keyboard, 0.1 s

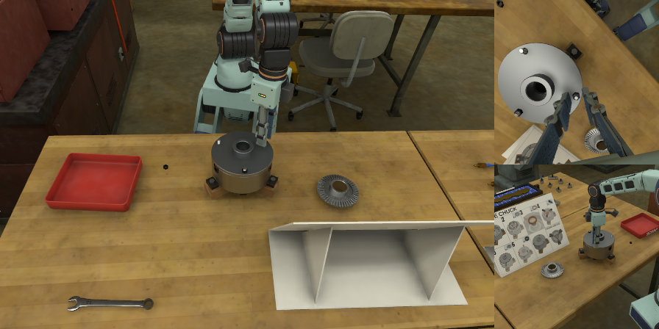R 79 579 654, 0 100 0, 46 0 89, 24. Base. Camera 1583, 4 73 69, 100 -6 0

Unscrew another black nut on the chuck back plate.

> f1
